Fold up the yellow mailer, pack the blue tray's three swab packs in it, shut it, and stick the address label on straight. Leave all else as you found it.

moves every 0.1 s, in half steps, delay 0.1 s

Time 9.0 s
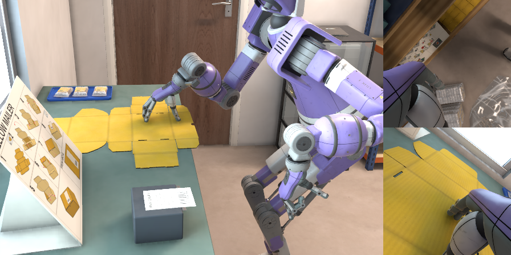C526 R477659602496600498401496486096t515490623i521604624m504605626r487605622e537656657 L587681504566575492575434501071t515512623i516395624m506456580r490461571e645619520

Rt500499501 Lm500500496r500499496
Rm500498500 Lm500500497
Ri498501500m500479498r500489501
Rt500501500i496501499m500456485r500458493
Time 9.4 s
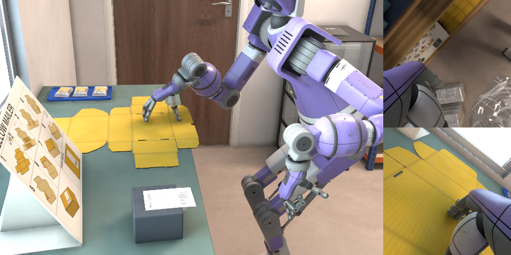C526 R477659602496600498401496486096t515487623i521604624m504604625r487605622e537656657 L587681504566575492575434501072t515512623i515394624m506456575r490460566e645619520

Rt500501500i495501499m502445462r501442470
Rt500501500m502462458r503452447
Rm502484470r501479455
Ri499500500r501496476
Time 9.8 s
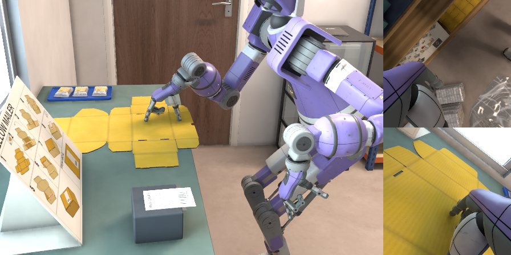C526 R478659602497600498401497486073t515487622i516606623m506545585r489541580e537656657 L587681504566575492575434501072t515512623i515394624m506456575r490460566e645619520

Rm500499494
Rm500500496
hold
Rt501502501
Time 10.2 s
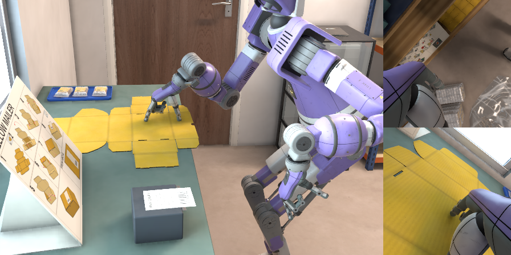C526 R478659602497600498401497486073t515487622i515606623m506543575r490540567e537656657 L587681504566575492575434501072t515512623i515394624m506456575r490460566e645619520

Rm500500499
hold
R501504501501498501500t500509503i500491502 L494498503501502501500t500497501i500502501
R499502501501486501500t500514502i500485502e489494526 L468488519506512506500t500492502i500508502
R494498503501472501500t500516501i500484496e476486547 L438476537510524513500t500489501i500512501
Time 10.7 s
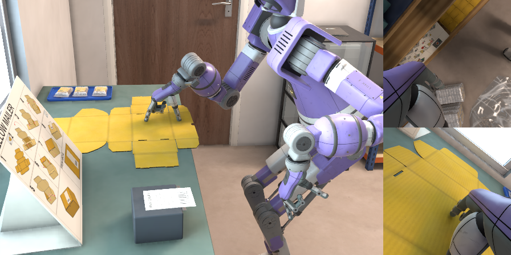C526 R478659602497600499401497486070t515488623i515603624m506543574r490540567e537656657 L587680505566575492575434501071t515512623i515395624m506456575r490460566e644619520

R492494506501464501500t500514499i500488491e468478556 L423468548513530515500t500488500i500511500
R492492506501464501500t499512495i501489484e468476556 L421468549516530515500t500491498i500507498
R494490503500464500500t499511488i500494490e474480544 L424470546516530515500t500491493i500508490
R494490503501464499500t500511484i500496492 L424468546514530517500t500489485i500512482
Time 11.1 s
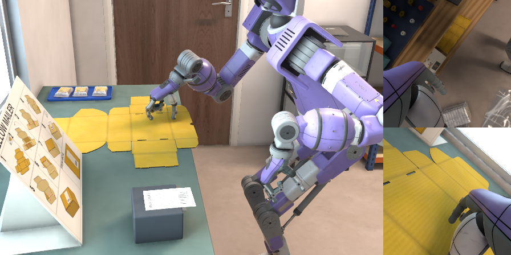C526 R476658603497600500407498464043t516505623i516582615m506543574r490540567e531652667 L572675513556582487579443480049t515497624i515410625m506456575r490460566e637620513

R494490503501464499500t499505491i500498497 L423468548514530517500t500490485
R493488504501464499500t500503495i500500499 L421470546517528517500t500496491i500502492
R494488503501466499500t500508499i501492498m500500499r500500498 L423470545517528517500t500498497i500500501
R494490503501466499500t501502498i500499500m500501500r500500499 L426470545514528517500t500494499i500505500m500500498r500500498
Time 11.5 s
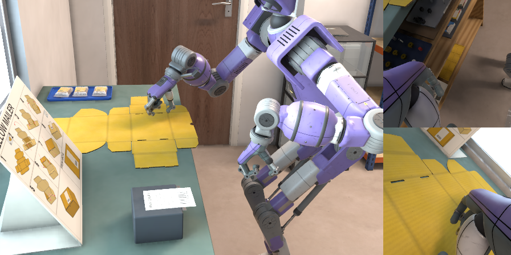C526 R475656604498600500420499440031t515514609i516578608m506543574r490540567e527648672 L555668523543589485578455456031t516485609i516422608m506456575r490460566e624620504

R492490503500464500500t501505498i501495499m500500499r500500499 L424470546514530517500t500499500i500502499m500500499r500501500
R493492504501464499500t500497499i499504501m500500501r500500501 L423470545516530515500t500496500i501505498m500500498r500500499
R494492503501468499500i500503500 L427472540516528515500t500502499i500498500m500500501r500500501
R496492501501472499500t500497500 L437476536513524515500i500498500
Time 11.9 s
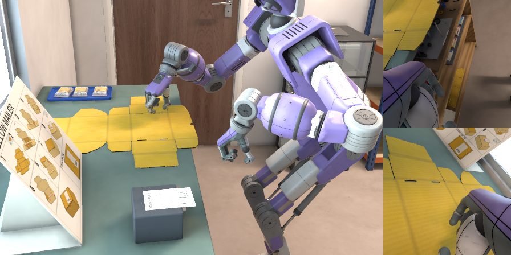C526 R474654604499600501438500422024t516519607i516574607m506544574r490540565e523645675 L538662533529595487570469436027t516482608i516425608m506456573r490460565e607613495

R496492501500476500500 L444480532511520514500e443464484
R497492503500478500500 L448482527511518511500e455522500
R497494503501478499500 L448482527511518511500e459564513
R496494501501476499500 L448480530510518513500
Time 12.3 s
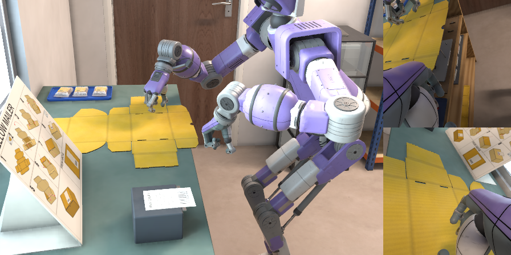C526 R473652605499600502454501411029t516516607i516577607m506544575r490540566e521642676 L526657540519598491561481423029t516484607i516423608m506456574r490460566e595607491

R494494503501472499500 L437476536511524514500
R493494504503468500500 L428472542513528515500
R494496503503466500500 L423470545514530517500
R494502503501466499500 L426478542513528515500
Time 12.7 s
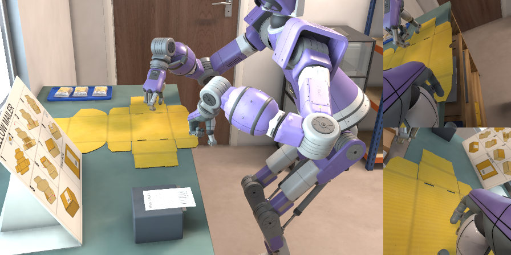C526 R472650605499600503474503404029t516516607i516577607m506544575r490540566e517638676 L512652548508600497547494412029t516484607i516423608m506456574r490460566e581622497

R496522501501470499500 L438508535511522514500
R496538501501478499500 L456534525509516508500
R500530500500488500500 L479530513504508504500
hold
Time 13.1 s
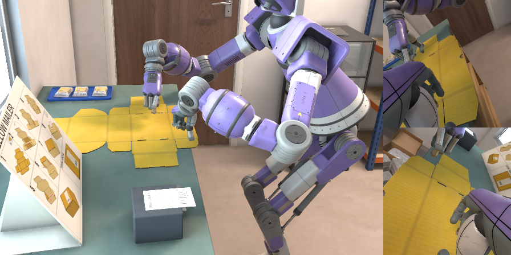C526 R471654606499600504495504400029t516516607i516577607m506544575r490540566e516637675 L499653556500600505532505405029t516484607i516423608m506456574r490460566e568630504

R501502501
hold
R499506501
R494522500
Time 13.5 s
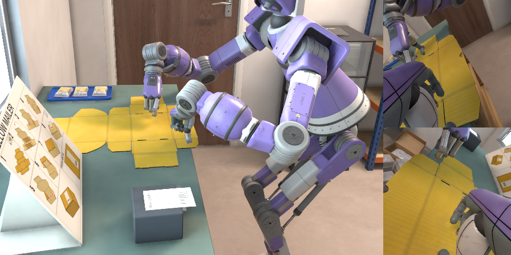C526 R471656606499600504497504400029t516516607i516577607m506544575r490540566e516637676 L498654557499600506531506405029t516484607i516423608m506456574r490460566e568630505

R492536500503500500500 L500500500
R494528500
R499510499
hold
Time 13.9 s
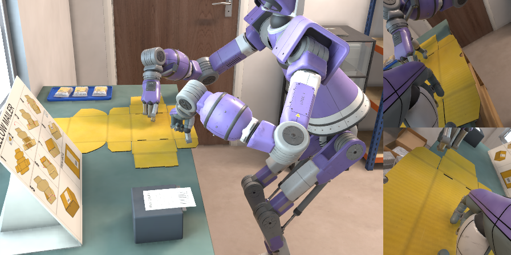C526 R470661606499600505497505400029t516516607i516577607m506544575r490540566e517638675 L498654557499600506531506405029t516484607i516423608m506456574r490460566e568630505

R500500500
hold
R500506500
R500512500
R500514500
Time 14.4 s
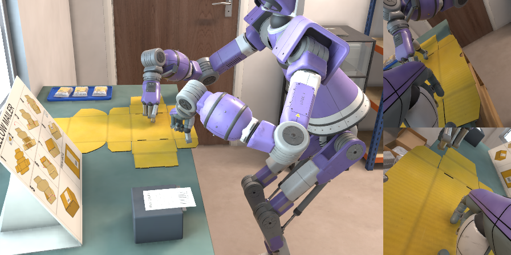C526 R470662606499600505497505400029t516516607i516577607m506544575r490540566e517638675 L498654557499600506531506405029t516484607i516423608m506456574r490460566e568630505

R500514500
R500518503
R500522503i499501502
R500524503
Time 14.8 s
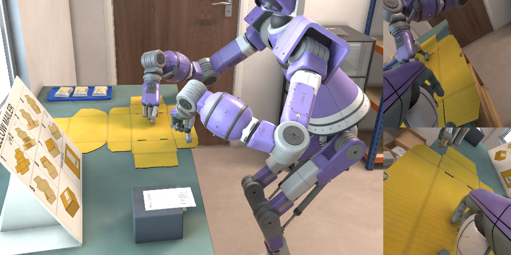C526 R470663606498600504497504400028t516516607i517577606m506544575r490540566e518639675 L498654557499600506531506405029t516484607i516423608m506456574r490460566e568630505

R500526503i499502503
R500528503
Ri499502504
hold
R500530503
Ri499503505
hold
Ri499504505 L496506499
L494526497
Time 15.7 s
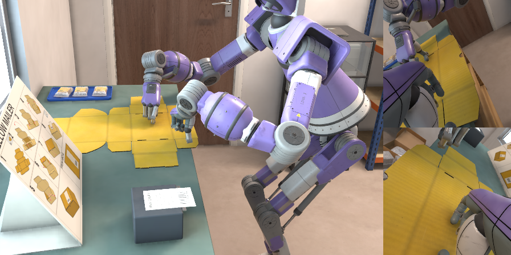C526 R470663605497600503497503400029t516516607i516576606m506544575r490540566e518639675 L498654557498600506531506405029t516484607i516423608m506456574r490460566e568630505

Ri498505505 L491544497
Ri498505506 L493546499
Ri498506506 L493536501
Rt499501500 L494520509
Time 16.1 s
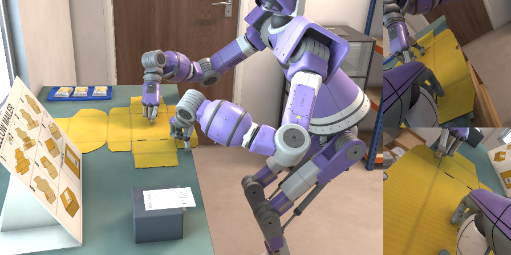C526 R470663605497600503497503400029t516516607i516576606m506544575r490540566e518639675 L497662557499600506531506405029t516484607i516423608m506456574r490460566e569633506

Ri498507506 L493508516
L495504520
Ri498508506 L495504517
Ri498509506 L496498510503500500500
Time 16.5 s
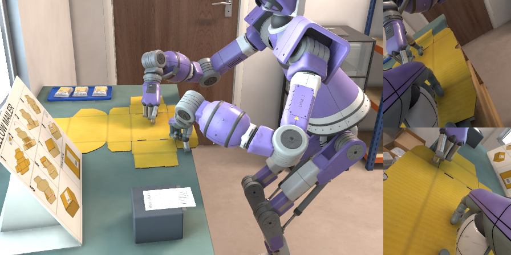C526 R470663605498600503497502400028t516517607i516575606m506544575r490540566e518639675 L497663559498600505531505405029t516484607i516423607m506456574r490460566e568634508

L496492507t501499499
Ri498510506 L496486507504500501500t501498499
L497478509507500501500
L497472511507500501500t501496498
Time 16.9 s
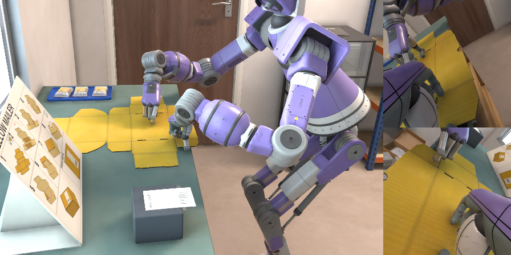C526 R470663605498600502497502400028t516517607i516575606m506544575r490540566e518639675 L496661560498600507531508405031t516486608i516423607m506456574r490460566e567634508

Rt501500500i497511506 L495468517508500500500t501496498
L493466524508498500500
L493466533510500501500t501495497
L493470541513500501500
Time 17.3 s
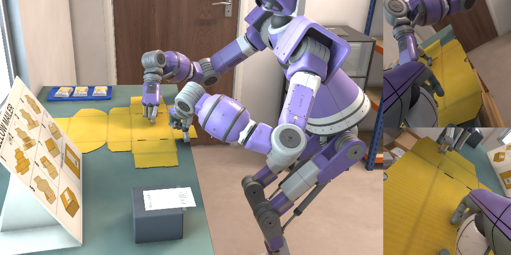C526 R470663605497600502497502400028t516517607i516575606m506544575r490540566e518639676 L496654562497599512532513406031t516486607i516423607m506456574r490460566e566633507

Ri497512506 L492476548513500501500t501495498
L491488552511500500500t500496498
L489500551511500500500t500499499
Rt500499500i497512506 L491500541510500501500
